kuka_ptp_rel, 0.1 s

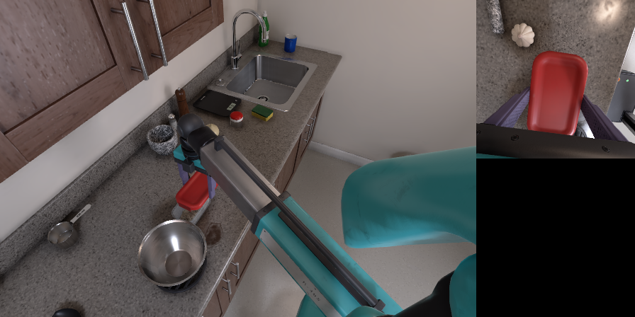R joints -67 99 197 4 -100 68, 302 654 117, -7 0 -100, 0 -100 0, 97. Torso joints 671. Camera -113 264 875, 59 33 -74, 47 -88 -2

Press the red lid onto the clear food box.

PTP_REL {A1 -0.53, A2 -0.62, A3 0.6, A4 0.17, A5 0.58, A6 0.25}
GRIP(86.9)
